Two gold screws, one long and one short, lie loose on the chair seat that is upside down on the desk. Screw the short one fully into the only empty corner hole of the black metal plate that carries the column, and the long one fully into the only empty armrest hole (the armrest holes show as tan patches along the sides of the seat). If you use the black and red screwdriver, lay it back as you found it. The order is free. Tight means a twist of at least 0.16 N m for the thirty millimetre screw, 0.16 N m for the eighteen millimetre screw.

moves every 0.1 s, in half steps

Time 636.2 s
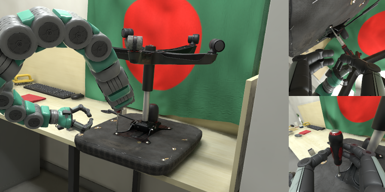C515 R481592578495526596600502505025t500479644i512521646m488520645e466525475 L454612564589512544473437573012t500515629i512486630m488486630e378547508

R490500500500544500500
R487500502498540500500e464508487
R487500504498538500500
R491502504498540500500
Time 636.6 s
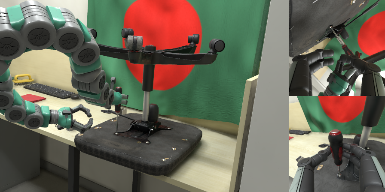C515 R479592579523526594597503475025t500479644i512521646m488521645e458526472 L454612564589513544473437573012t500515629i512486630m488486630e378547508

R496502501500542500500
R497502504500546500500
R497502506500548500500
R495502505500548500500
